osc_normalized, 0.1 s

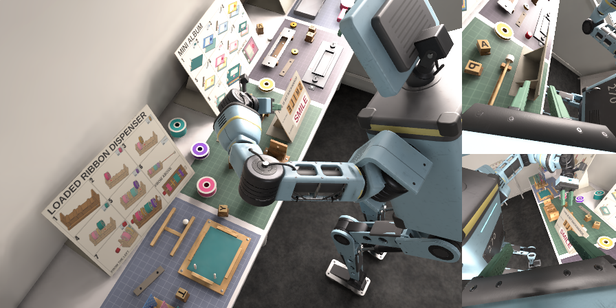R 371 -177 296, -10 87 -49, 99 7 -9, 110. L 496 120 152, -21 -74 -64, -87 -16 47, 36. Base. Camera 74 920 1235, 33 -44 -84, -81 -58 -1

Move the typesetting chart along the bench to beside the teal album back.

[0.000, 0.000, 0.000, 0.000, 0.000, 0.000, -1.00, -0.012, -0.075, -0.051, 0.018, 0.006, -0.003, 0.35, 0.000, 0.000, 0.000]
